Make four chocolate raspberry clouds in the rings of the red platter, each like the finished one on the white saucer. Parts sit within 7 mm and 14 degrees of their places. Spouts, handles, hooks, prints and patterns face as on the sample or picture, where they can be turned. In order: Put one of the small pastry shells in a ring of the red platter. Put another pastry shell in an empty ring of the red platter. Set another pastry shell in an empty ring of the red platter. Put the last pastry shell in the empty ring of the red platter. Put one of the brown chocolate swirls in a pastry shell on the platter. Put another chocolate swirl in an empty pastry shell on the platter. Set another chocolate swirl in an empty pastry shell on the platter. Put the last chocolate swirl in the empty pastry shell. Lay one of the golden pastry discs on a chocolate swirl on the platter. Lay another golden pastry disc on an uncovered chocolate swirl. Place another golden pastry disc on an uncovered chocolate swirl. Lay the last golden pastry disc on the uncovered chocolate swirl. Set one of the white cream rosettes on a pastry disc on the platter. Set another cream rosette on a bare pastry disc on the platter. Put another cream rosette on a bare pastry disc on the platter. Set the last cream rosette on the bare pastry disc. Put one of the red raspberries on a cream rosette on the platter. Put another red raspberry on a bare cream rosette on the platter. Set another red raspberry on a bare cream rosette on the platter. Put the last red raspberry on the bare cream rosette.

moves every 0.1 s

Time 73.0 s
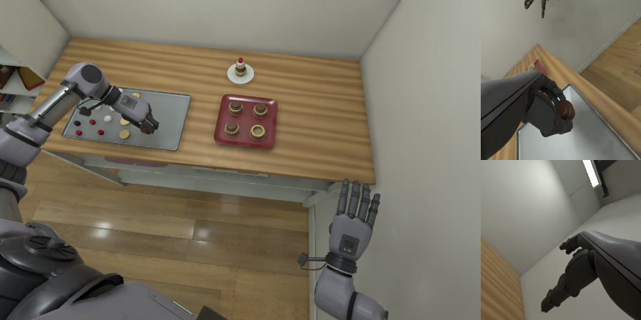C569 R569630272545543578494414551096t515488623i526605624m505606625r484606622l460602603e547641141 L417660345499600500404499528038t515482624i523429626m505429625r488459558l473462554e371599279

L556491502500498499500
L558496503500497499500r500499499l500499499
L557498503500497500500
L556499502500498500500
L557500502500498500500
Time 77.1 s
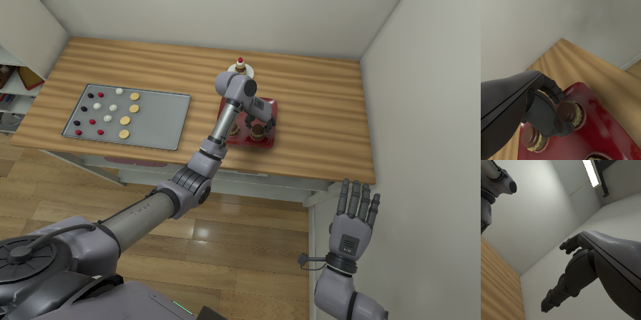C569 R569630272545544578494414551096t515488623i526605624m505606625r484606622l460602603e547641141 L519667348500600501401500517050t515488625i523423626m505422625r488458558l473461553e467633282

L469482500t500503500r500501506
L454489499i500498500r500501505l500501504
L447495499t500499500
L446499500499500501500r500500502
L445500500r500500501l500500501
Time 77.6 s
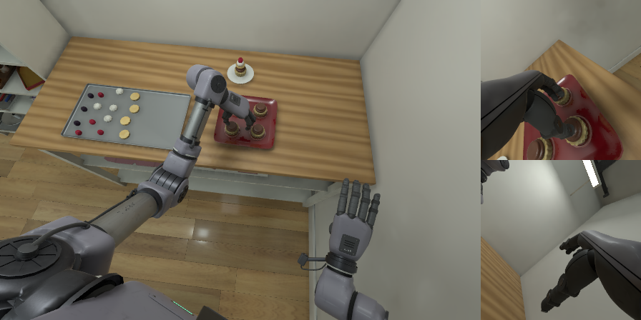C569 R569630272544544578494414551096t515488623i526605624m505606625r484606622l460602603e547641141 L496661348500600501401500516059t515490625i524416626m505417625r489460565l473463559e448637284

L445500500
L445500499499499500500
L445500499
L445500500
L446500500
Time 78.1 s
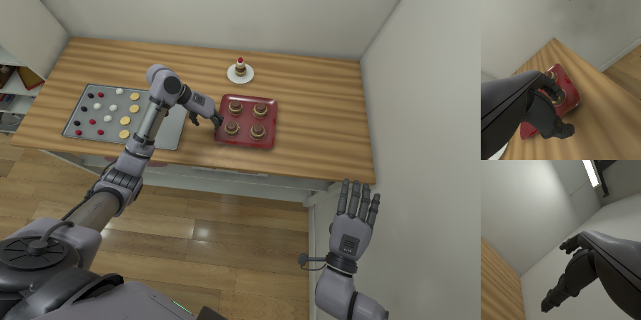C569 R569630272544544578494414551096t515488623i526605624m505606625r484606622l460602603e547641141 L467661348499600500401499516058t515490625i524416626m505417625r489460566l473463559e415635284

L446500500
L444500500
L445500500
L446500500
L445500499500499500500
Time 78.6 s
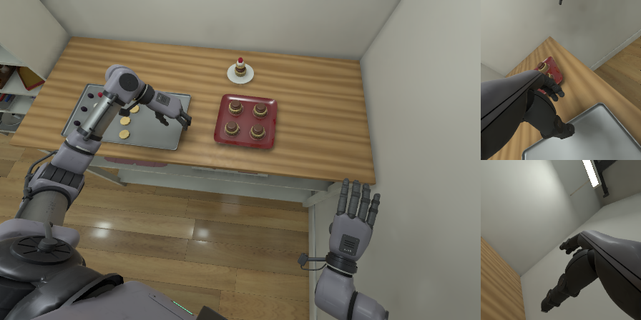C569 R569630272544544578494414551096t515488623i526605624m505606625r484606622l460602603e547641141 L439661348499600500401499516058t515490625i524416626m505417625r489460566l473463559e385618281

L445500499
L445499500
L445499500
L445500500
L445500499
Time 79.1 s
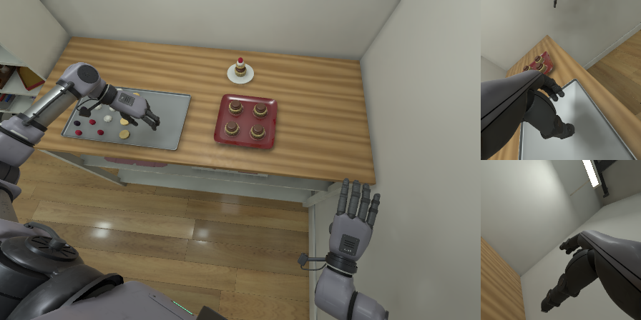C569 R569630272544544578494414551096t515488623i526605624m505606625r484606622l460602603e547641141 L410661348499600500401499515058t515490625i524416626m505417625r489460566l473463559e368595279

L445501499
L449504500500499500500
L455509499
L470515499
L486517499
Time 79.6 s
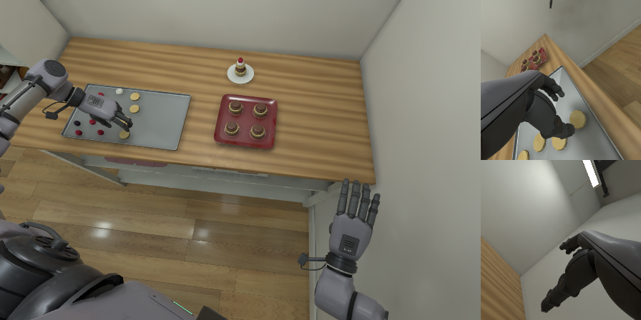C569 R569630272544544578494414551096t515488623i526605624m505606625r484606622l460602603e547641141 L386664348500600500401500514058t515490625i524416626m505417625r489460566l473463559e367591279

L496513500
hold
hold
hold
L501508499t500499500i500501500m500501501
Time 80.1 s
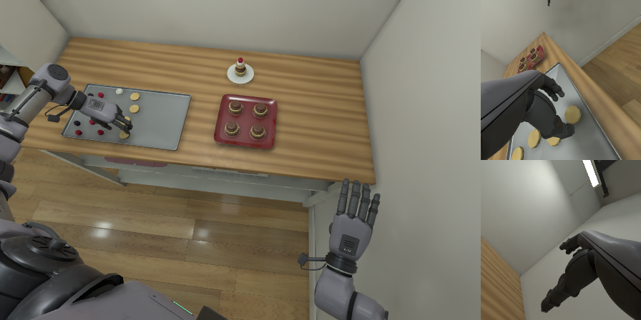C569 R569630272545544578494414551096t515488623i526605624m505606625r484606622l460602603e547641141 L384667348500600500401500514058t515490625i524416626m505417625r489460566l473463559e368595279

L501516499t500495500i500504500m500505501
L501521499i500504500m500505500
L501519500t500496500i500504500m500506500
L500513500t500496500i500505500m500506500
L500507500t500496500i500505500m500505500
